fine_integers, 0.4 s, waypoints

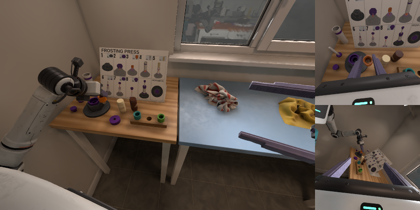R 417 -119 293, 20 97 -15, 90 -12 43, 128. L 491 452 134, 65 24 -72, 35 -94 1, 37. Base. Camera 148 28 498, 69 25 -68, 34 -94 0
41722,-11896,29311,-12412,-15963,-15593,12800,49146,45227,13353,-27576,-5073,-11057,3690,0,0,0

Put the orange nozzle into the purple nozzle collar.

41714,-11881,29301,-12412,-15966,-15592,12800,50042,53019,12598,-26192,-7810,-10533,3101,0,-1,-3
